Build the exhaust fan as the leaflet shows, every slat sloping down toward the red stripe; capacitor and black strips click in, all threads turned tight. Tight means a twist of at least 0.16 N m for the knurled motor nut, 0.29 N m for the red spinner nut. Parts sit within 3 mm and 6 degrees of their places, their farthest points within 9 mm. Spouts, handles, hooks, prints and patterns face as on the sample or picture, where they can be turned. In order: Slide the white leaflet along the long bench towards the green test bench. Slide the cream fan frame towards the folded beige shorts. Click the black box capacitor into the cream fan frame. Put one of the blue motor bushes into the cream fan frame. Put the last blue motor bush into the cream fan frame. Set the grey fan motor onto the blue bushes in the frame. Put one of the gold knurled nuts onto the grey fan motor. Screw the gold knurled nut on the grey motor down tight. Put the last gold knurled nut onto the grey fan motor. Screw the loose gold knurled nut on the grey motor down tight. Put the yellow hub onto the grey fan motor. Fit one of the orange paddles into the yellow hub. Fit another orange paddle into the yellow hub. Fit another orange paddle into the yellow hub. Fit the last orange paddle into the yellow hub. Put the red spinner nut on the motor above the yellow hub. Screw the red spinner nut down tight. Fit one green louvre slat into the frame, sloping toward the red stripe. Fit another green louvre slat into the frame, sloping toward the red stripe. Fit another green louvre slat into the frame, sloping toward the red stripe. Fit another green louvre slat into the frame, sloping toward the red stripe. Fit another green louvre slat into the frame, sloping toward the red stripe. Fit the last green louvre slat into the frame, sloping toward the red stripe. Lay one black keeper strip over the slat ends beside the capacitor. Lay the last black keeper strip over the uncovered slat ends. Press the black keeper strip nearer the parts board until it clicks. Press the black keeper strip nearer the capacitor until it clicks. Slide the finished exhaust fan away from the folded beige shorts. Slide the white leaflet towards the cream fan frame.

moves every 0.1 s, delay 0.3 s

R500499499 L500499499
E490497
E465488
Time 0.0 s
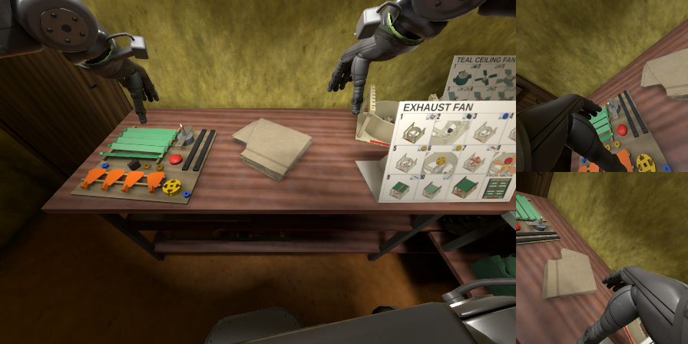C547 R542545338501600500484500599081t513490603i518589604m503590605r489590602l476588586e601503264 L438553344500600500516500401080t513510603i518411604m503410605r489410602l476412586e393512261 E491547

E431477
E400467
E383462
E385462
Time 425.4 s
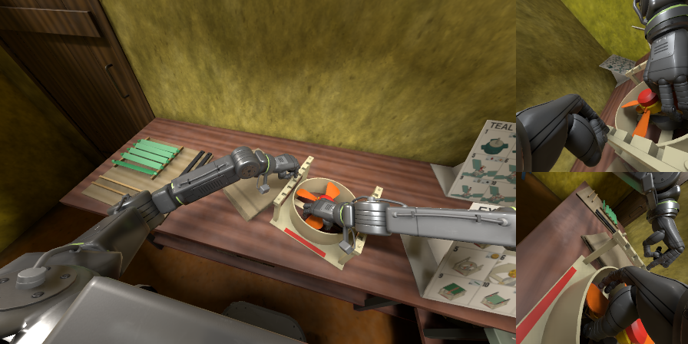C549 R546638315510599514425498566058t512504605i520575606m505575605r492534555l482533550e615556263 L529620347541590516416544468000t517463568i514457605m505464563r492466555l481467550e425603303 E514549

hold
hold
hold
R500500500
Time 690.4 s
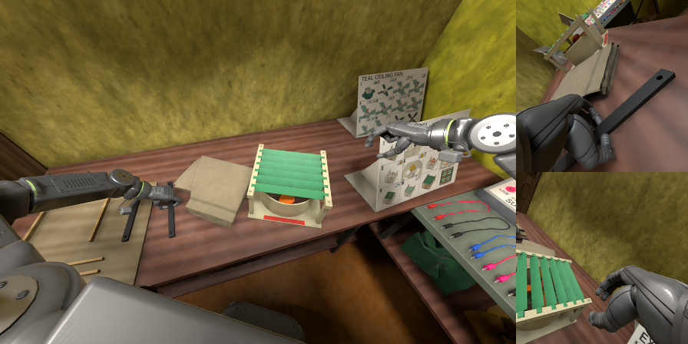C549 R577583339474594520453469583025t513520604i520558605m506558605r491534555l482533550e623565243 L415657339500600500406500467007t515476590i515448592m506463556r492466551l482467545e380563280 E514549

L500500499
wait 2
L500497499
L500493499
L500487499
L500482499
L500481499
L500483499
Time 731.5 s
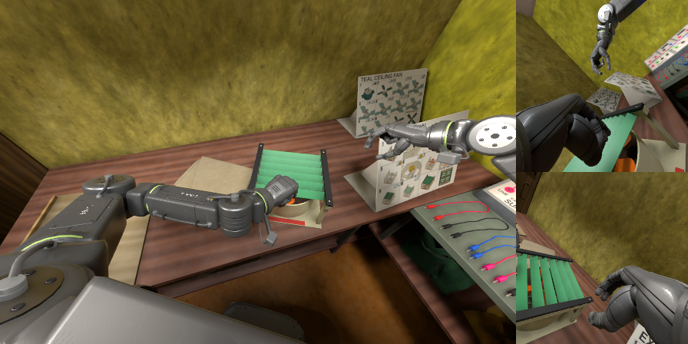C549 R577584339474594520453469582025t513520604i520558605m506558605r491534555l482533550e623566243 L521610318543581539439558447000t518463567i515462604m505463563r492466555l481468550e413592304 E514549

L500558506505492497500e510526479
L503552509504494497500e513522485
L504540513503496498500e513515492
L505528518502497499500e512509499
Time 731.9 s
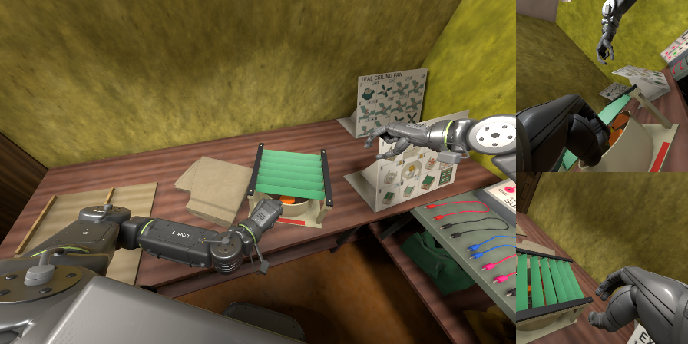C549 R577584339474594520453469582025t513520604i520558605m506558605r491534555l482533550e623566243 L515625315543574551452567443000t518463567i515462604m505463563r492466555l481468550e410604292 E514549

L505516519e510503504
L505508518
L504502515
L504500513
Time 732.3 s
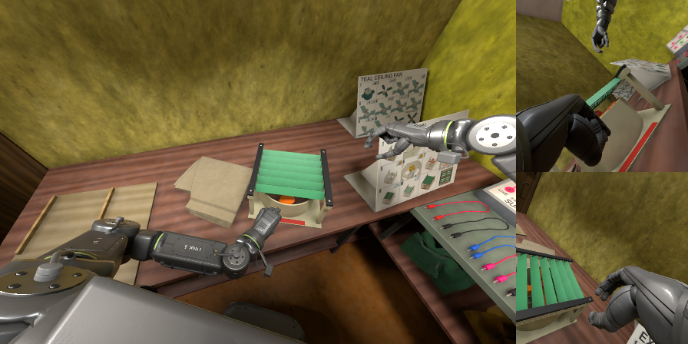C549 R577584339474594520453469582025t513520604i520558605m506558605r491534555l482533550e623565243 L516640319542571557457571443000t518463567i515462604m505463563r492466555l481468550e414609288 E514549

L503500512
L503499512
L504499514
L505499517
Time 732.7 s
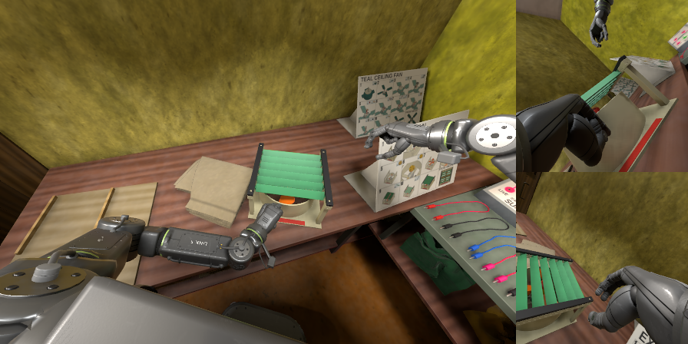C549 R577584339474594520453469582025t513520604i520558605m506558605r491534555l482533550e623565243 L518642324542571557458571443000t518463567i515462604m505463563r492466555l481468550e416609290 E514549

L506501523i499495502
L507502527
L507503530e510495512
L508504531i498491503e511495512
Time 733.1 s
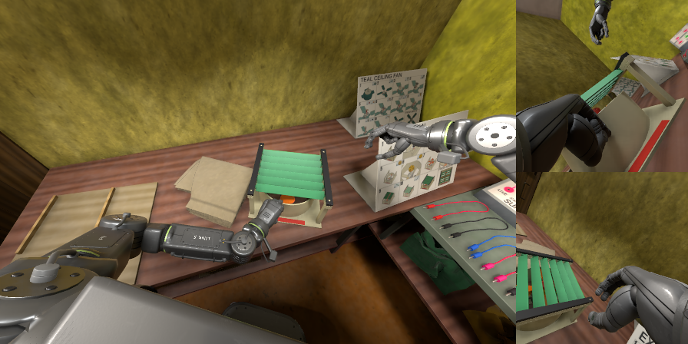C548 R577584339474594521453469582025t513520604i520558605m506558605r491534555l482533550e623566244 L519641329542571557458571444000t518464568i515465603m505464561r492466555l481468550e417609292 E514549

L508504531m500499503e511495512
L508504530i498489504m500499504e511496511
L507504528i498488504m500499504
L506503525i498487504m500498504
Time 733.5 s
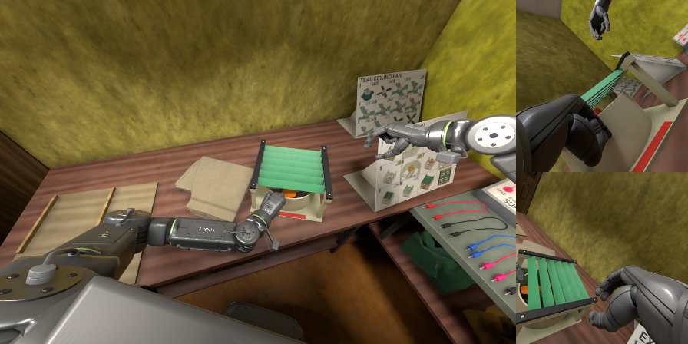C548 R577584340474594521453469582025t513520604i520558605m506558605r491534555l482533550e623566245 L522641336542570558458571444000t518464568i516467602m505464560r492466555l481468550e420608296 E514549

L504503519i498487504
Li498486504
Li498486504
hold
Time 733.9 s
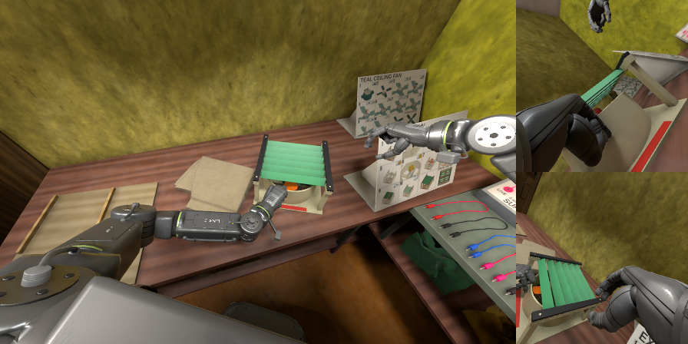C548 R577584340474594521453469582025t513520604i520558605m506558605r491534555l482533550e623566244 L524641343542570558458571444000t518463568i515465603m505464562r492466555l481468550e423607298 E514549

Li498488503
Li498487503
Lm500501499
Li498487503m500501498
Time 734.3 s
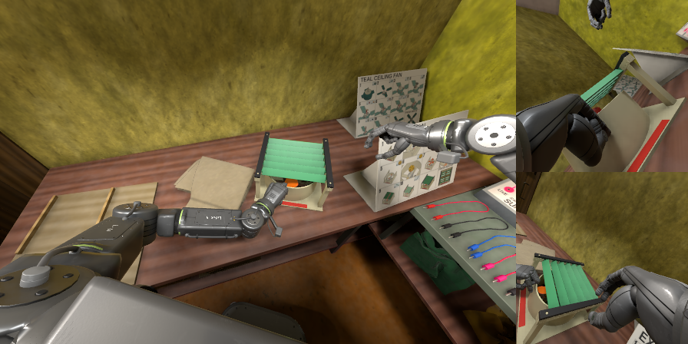C549 R577584340474594521453469582025t513520604i520558605m506558605r491534555l482533550e623566244 L524641345541571557458571443000t518463567i515462604m505462564r492466555l481468550e424607298 E514549

Lm500501498
hold
L501500505
L504500510i498488503
L506500517
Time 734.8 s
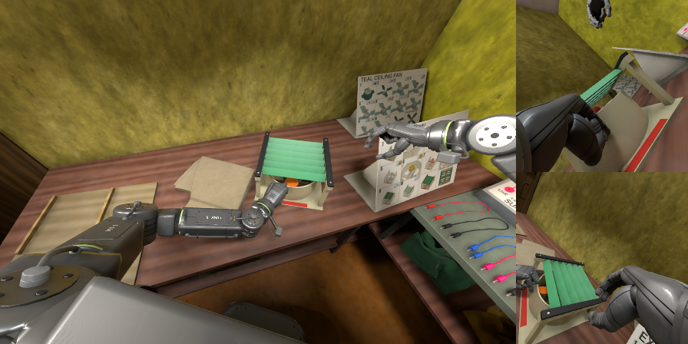C549 R577584339474594521453469582025t513520604i520558605m506558605r491534555l482533550e623566243 L524642345541571557457570443000t518463567i515460604m505463563r492466555l481468550e423607298 E514549

L509500522
L510501526i497485504
L511502528i497483504e517496510
L511502530e518496510
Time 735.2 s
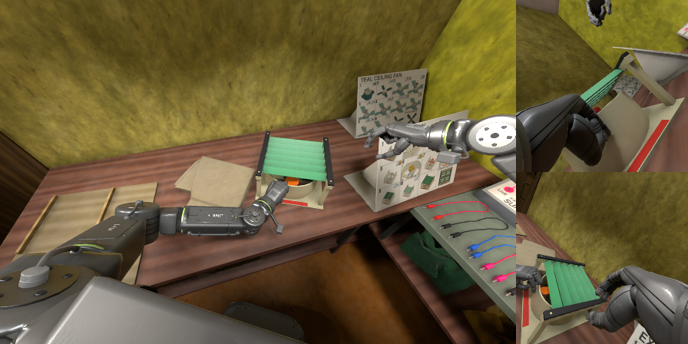C548 R577584339474594521453469582025t513520604i520558605m506558605r491534555l482533550e623566244 L526641348542571557458571443000t518463567i515463603m505464562r492466555l481468550e425607299 E514549

L512502530i497482505m500500502e518496510
L512502529e519497509
L511502529i497481504e519497509
L511502529i496481505m500499502e519496508
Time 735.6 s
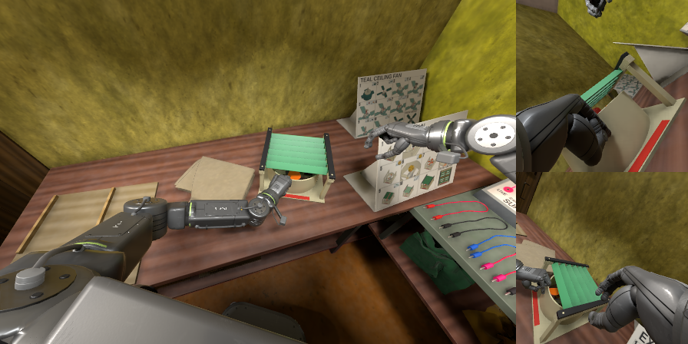C548 R577584340474594521453469582025t513520604i520558605m506558605r491534555l482533550e623566244 L529641355542571557458571444000t518463567i515464603m505464561r492466555l481468550e429606302 E514549

L511502530i496479505e520496508
L510501529i496477505
L509501525i497482504
L507501520i496480504
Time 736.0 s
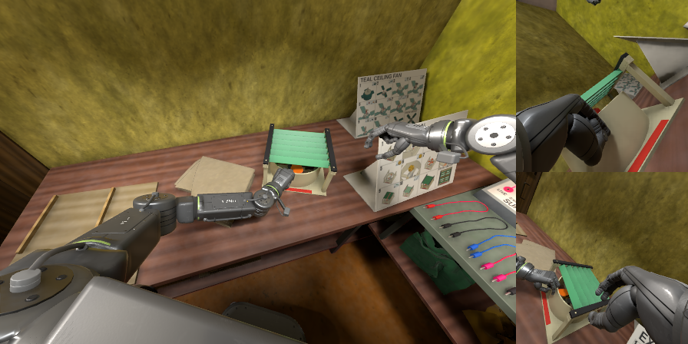C548 R577584340474594521453469582025t513520604i520558605m506558605r491534555l482533550e623566244 L533641363542571557457571444000t518463567i515462603m505464562r492466555l481468550e435605304 E514549

Li497482504
Li497481504
hold
Lm500500499
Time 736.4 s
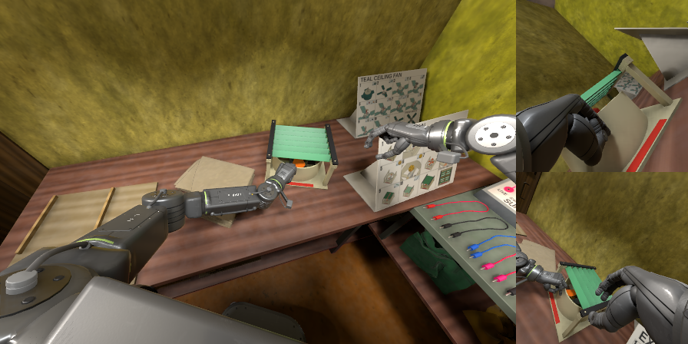C549 R577584340474594521453469582025t513520604i520558605m506558605r491534555l482533550e623566244 L535641369542571557457570443000t518463567i515461604m505463563r492466555l481468550e440604306 E514549

Li497482503
Li497485502
hold
Li498487502
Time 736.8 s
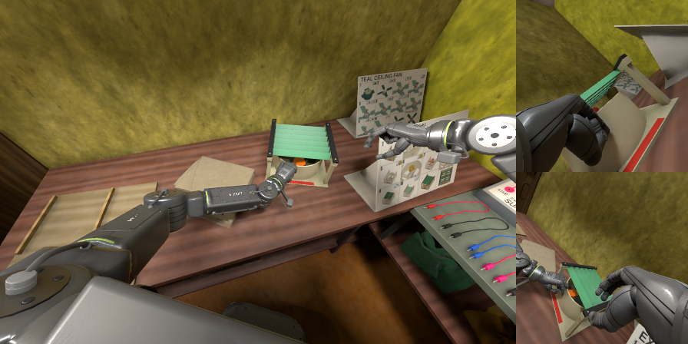C549 R577584339474594520453469582025t513520604i520558605m506558605r491534555l482533550e623566243 L536642370541571557457570443000t518463567i514457605m505463563r492466555l481468550e440604306 E514549

hold
L500498502i498488501
L502499507
L505499514i498490501
L508499520i498491501
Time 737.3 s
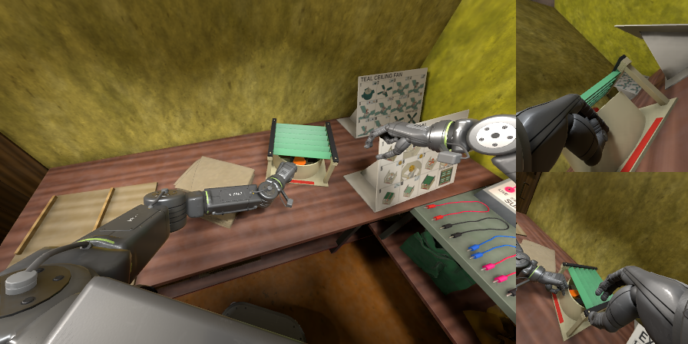C549 R577584339474594521453469582025t513520604i520558605m506558605r491534555l482533550e623565243 L536642370541571557457570443000t518463567i513454606m505463563r492466555l481468550e440604305 E514549

L510500525i498491502
L511501529
L511502530e529494505
L511503530i497485504m500500501e531493505
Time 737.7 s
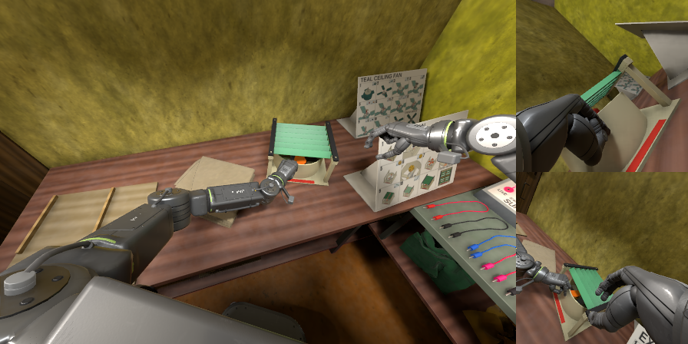C549 R577584339474594521453469582025t513520604i520558605m506558605r491534555l482533550e623566244 L537641373542571557457571443000t518463567i515460604m505463563r492466555l481468550e443604307 E514549

L511503530i497484504e533492504
L510503529m500500502
L509503525i497482505
L506503518i497482505m500500503
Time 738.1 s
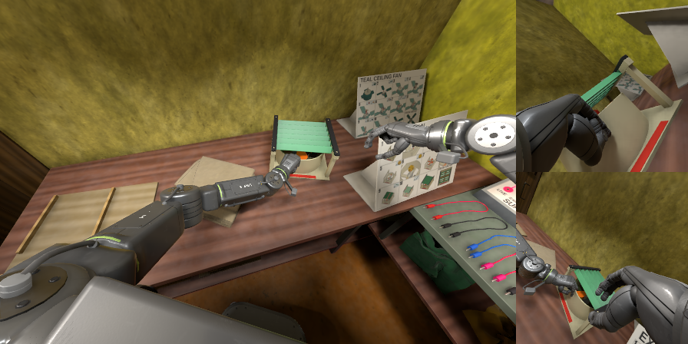C548 R577584340474594521453469582025t513520604i520558605m506558605r491534555l482533550e623566244 L541641382542570557458571444000t518463567i515464602m505464561r492466555l481468550e451602309 E514549

hold
Li497486504
Li497486504
Li498490503
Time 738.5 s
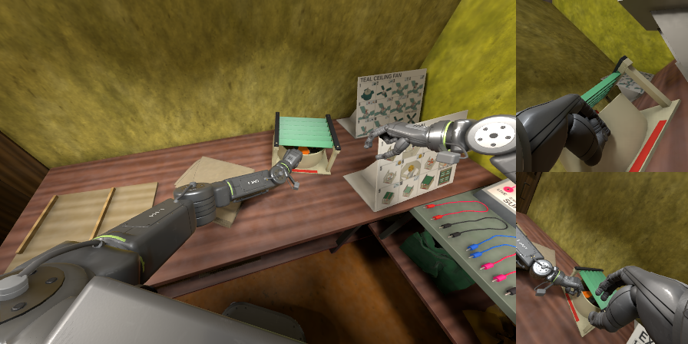C548 R577584340474594521453469582025t513520604i520558605m506558605r491534555l482533550e623566244 L544641388542570557458571444000t518463567i515462603m505463562r492466555l481468550e460600309 E514549

Li498492503m500501499
Li499493502
Li499494502
Li499495501m500500499
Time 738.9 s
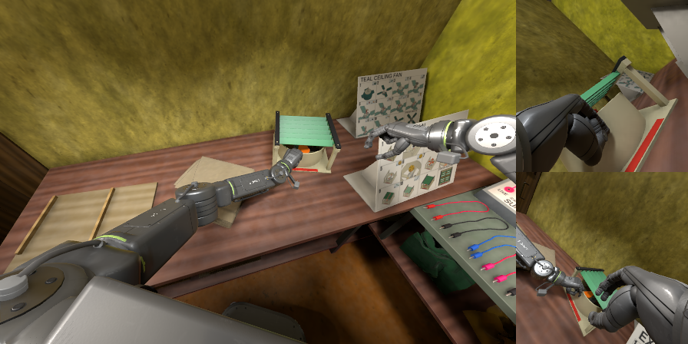C549 R577584339474594520453469582025t513520604i520558605m506558605r491534555l482533550e623566243 L544642389541571557458571443000t518463567i514459604m505463564r492466555l481468550e461600308 E514549

L497498496i499496501
L494496490i499497501m500499499
L490494481i500499501
L486491472i500503500
L484487467498500500500
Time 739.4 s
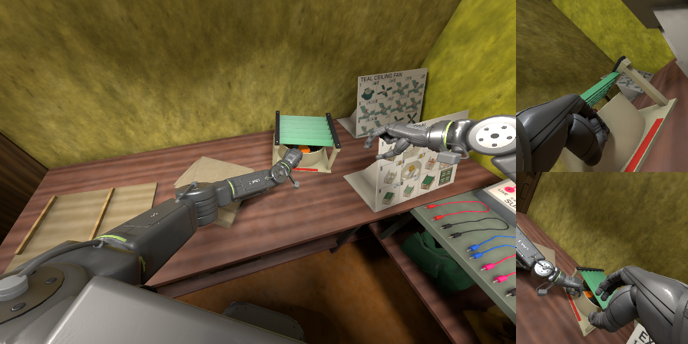C549 R577584339474594520453469582025t513520604i520558605m506558605r491534555l482533550e623566243 L544642389541571557458571443000t518463567i514458604m505464563r492466555l481468550e460600308 E514549

L484483466494500501500i501503499e461491507
L486479468488499503500
L487474471482499506500
L488471474477499508500
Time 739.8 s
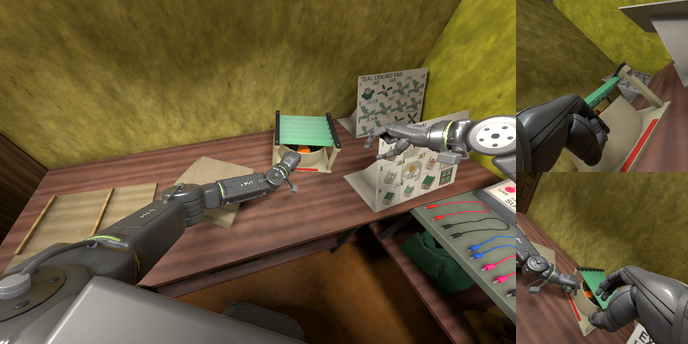C549 R577584339474594520453469582025t513520604i520558605m506558605r491534555l482533550e623565242 L541640383541571557458571443000t518463567i514457605m505463562r492466555l481468550e450601307 E514549

L489469475473499509500
L489470478472498508500e490447523
L490471480471497507500i499499500e495450519
L491473484472494505500
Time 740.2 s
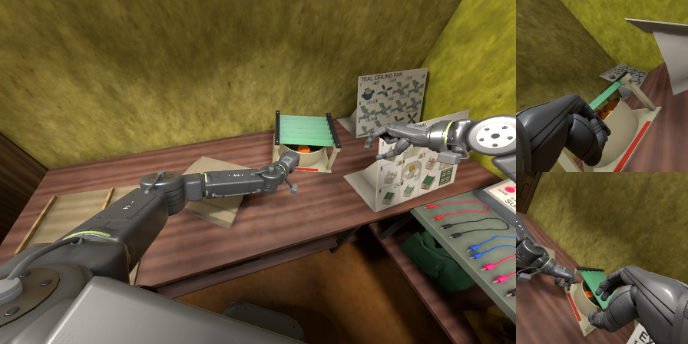C549 R577584339474594520453469582025t513520604i520558605m506558605r491534555l482533550e623565242 L537633373538579548456561434000t518463567i515461604m505463562r492466555l481468550e439593313 E514549

L492475487473492503500
L493478490474489501500i500499500
L493481493476487499500
L494484495477485498500i500499500
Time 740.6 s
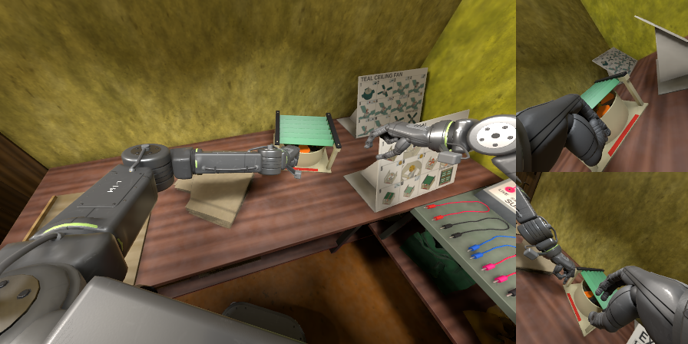C549 R577584339474594520453469582025t513520604i520558605m506558605r491534555l482533550e623565242 L533624365530593523455535418000t518463567i515462604m505463562r492466555l481468550e436577319 E514549

L494486497479483496500
L495488498480482494500i500499500
L495490499481481492500e502497501
L495491500482481491500
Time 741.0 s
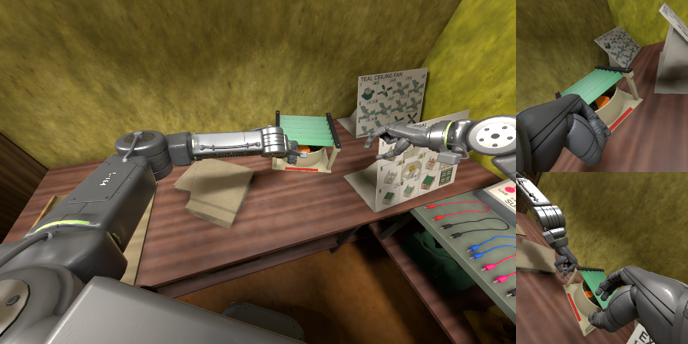C549 R577584339474594520453469582025t513520604i520558605m506558605r491534555l482533550e623565242 L531617361528596497467506406000t518463567i515462604m505463562r492466555l481468550e437571321 E514549

L494493501484480490500
L494493501485479489500i500499500
L495494501486479488500
L495495501487479487500
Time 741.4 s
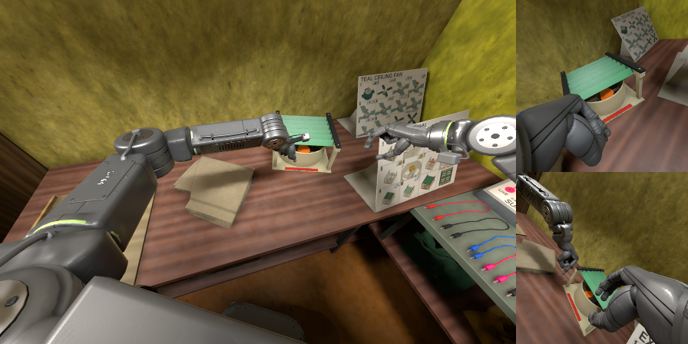C549 R577584339474594520453469582025t513520604i520558605m506558605r491534555l482533550e623565242 L530614361538591483487486402000t518463567i515463604m505463562r492466555l481468550e437570321 E514549

L495495501488479486500
L495495501489478486500
L495495501490478485500
L495496501492480485500
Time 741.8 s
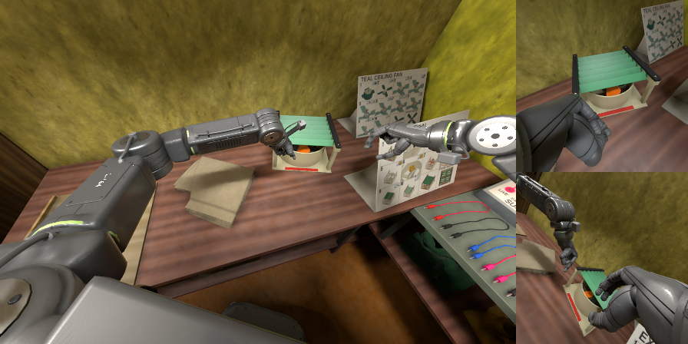C549 R577584339474594520453469582025t513520604i520558605m506558605r491534555l482533550e623565242 L529612361551583479505472404000t518463567i515463604m505463562r492466555l481468550e436572320 E514549

L496496500494482486500e489508495
L497497499496487489500
L498498499498492494500
hold
